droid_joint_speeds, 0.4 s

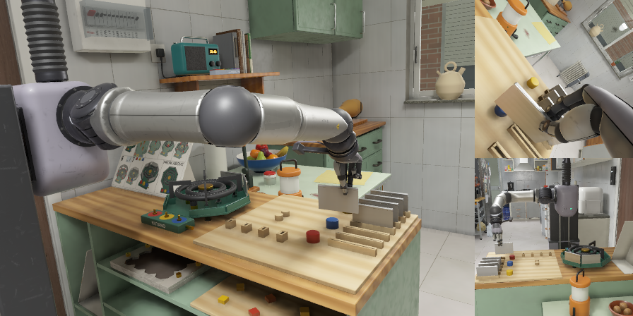R joints 129 90 41 91 -84 -38 -8, 498 -434 127, 9 2 -100, 99 12 9, 0, tips 13 33 104, 20 43 105, 7 43 105, -8 35 48. Torso joints 837. Base. Camera -287 -789 390, 74 65 -20, 65 -76 -8

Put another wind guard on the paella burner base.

[0.05, 0.11, 0.07, 0.57, -0.25, -0.15, 0.26, 1.00, 0.000, 0.000, 0.000, 0.000, 0.000, 0.000, 0.000, 0.000, 0.000, -0.003, 0.002, -0.002, 0.000, 0.000, 0.000, 0.000]
